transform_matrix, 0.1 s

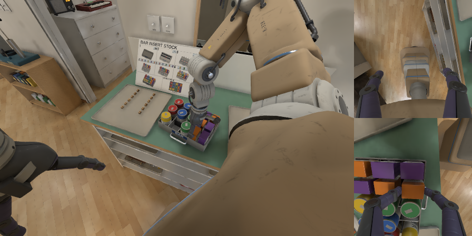R 251 -413 94, 2 -6 -100, -11 99 -6, 43, tips 0 -30 146, 0 29 146. L 283 24 310, 0 0 -100, 0 -100 0, 126, tips 0 75 146, 0 -74 147. Base. Head -50 48. Camera 71 -63 609, 43 -51 -75, -77 -64 0
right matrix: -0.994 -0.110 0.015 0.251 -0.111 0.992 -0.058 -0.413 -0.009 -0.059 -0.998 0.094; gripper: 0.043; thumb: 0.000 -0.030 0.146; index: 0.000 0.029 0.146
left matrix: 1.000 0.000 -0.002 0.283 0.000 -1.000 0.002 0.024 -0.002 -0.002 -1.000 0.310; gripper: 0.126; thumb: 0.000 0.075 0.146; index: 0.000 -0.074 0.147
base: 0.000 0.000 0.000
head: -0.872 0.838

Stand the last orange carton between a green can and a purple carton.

right matrix: -0.993 -0.119 0.015 0.252 -0.120 0.991 -0.057 -0.411 -0.008 -0.058 -0.998 0.090; gripper: 0.028; thumb: 0.000 -0.023 0.145; index: 0.000 0.019 0.144
